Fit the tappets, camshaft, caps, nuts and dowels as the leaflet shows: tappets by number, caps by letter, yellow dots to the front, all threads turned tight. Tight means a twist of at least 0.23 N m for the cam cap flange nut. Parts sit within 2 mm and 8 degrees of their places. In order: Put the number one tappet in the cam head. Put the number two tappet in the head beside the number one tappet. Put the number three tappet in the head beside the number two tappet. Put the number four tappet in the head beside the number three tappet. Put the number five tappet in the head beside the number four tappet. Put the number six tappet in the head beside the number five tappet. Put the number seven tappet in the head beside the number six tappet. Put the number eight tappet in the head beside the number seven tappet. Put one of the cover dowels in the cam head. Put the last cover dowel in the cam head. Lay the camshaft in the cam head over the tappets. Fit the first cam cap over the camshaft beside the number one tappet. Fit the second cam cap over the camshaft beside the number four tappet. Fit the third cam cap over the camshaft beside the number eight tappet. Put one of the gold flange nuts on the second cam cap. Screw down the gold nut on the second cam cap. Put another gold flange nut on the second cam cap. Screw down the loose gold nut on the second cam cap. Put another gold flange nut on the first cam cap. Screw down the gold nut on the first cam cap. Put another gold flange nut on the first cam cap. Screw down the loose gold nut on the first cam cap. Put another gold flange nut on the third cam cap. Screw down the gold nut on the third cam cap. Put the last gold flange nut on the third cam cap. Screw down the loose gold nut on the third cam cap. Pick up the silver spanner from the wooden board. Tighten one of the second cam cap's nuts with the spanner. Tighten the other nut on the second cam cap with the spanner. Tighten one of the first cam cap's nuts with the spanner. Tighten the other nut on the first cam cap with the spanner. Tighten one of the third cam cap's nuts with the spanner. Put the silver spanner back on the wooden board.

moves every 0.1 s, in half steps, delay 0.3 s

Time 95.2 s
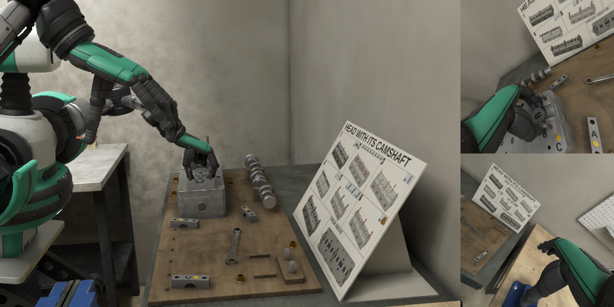C514 R463531403500600500600500507096t515488623i521606624m504606625r487607622l472604602e402540352 L476593536500600499404500471028t515476624i524435625m507432626r490457556l478458551e406543602

hold
hold
Lt500493499i499502500m500504499
L500498500t501500500i500501500m500501500
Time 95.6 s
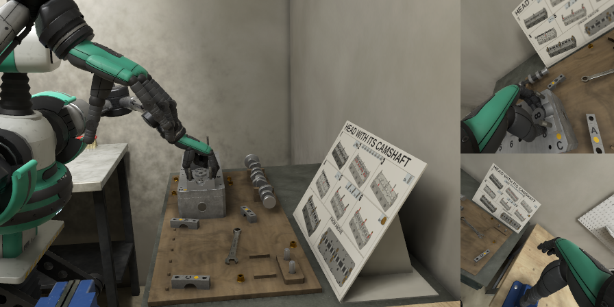C514 R463531403500600500600500507096t515488623i521606624m504606625r487607622l472604602e402540352 L476594536500600500403500476028t516476624i524435625m507432626r490457556l478458551e405544603

L500496500t500501500i500499500m500499500
L500494500t500501500i500498500m500498500
L500480500t500501500i500497500m500498500
L499468498t500503500i500495500m500495500r500501501l500501501
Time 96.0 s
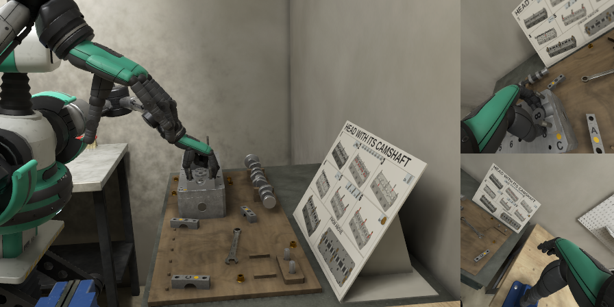C514 R463531403500600500600500507096t515488623i521606624m504606625r487607622l472604602e402540352 L476594536500600499403500476030t516478624i524434625m507431626r490457556l478458551e405544603

L499458498t499507500i500491500m500492499r500500503l500500503
Re498500501 L500456500t499505500r500501504l500501503e499480498
L500464500i500495500r500503504l501502505
L500476500r500502505l501501503
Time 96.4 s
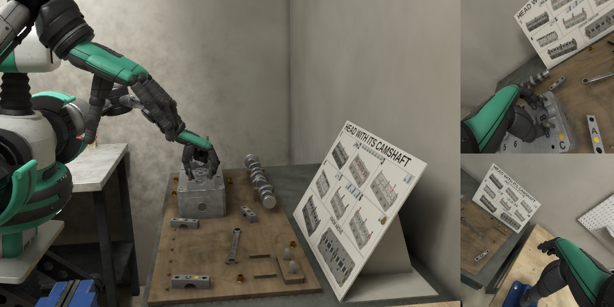C514 R463531403500600500600500507096t515488623i521606624m504606625r487607622l472604602e402540352 L476588536500600499403500476039t516481624i524428625m507426626r490458557l478459552e405542602

L498488501r500500504l500500503
Lr500499503l500500502
Lr500500502
Lr500500502
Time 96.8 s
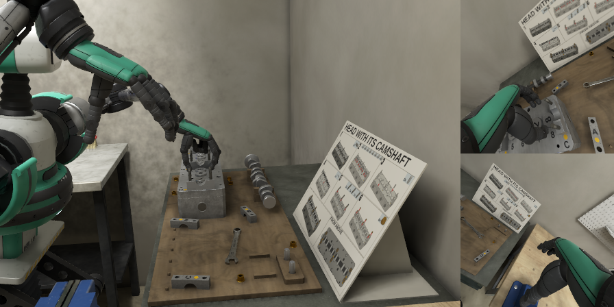C514 R463531403500600500600500507096t515488623i521606624m504606625r487607622l472604602e402540352 L476583536500600500403500476046t515484624i524423625m507422625r490460563l478460557e404540602

L500496500t500497500i500502500m500502500l501501502
L500484497t500491500i500508500m500508500r500500501
L504472495t500499500i500501500m500502500
L512466483500502500500t500495499i500502500m500502500r500500499l500500499
L523470467500506500500t500499500i500502500m500502500r500501500l500500499
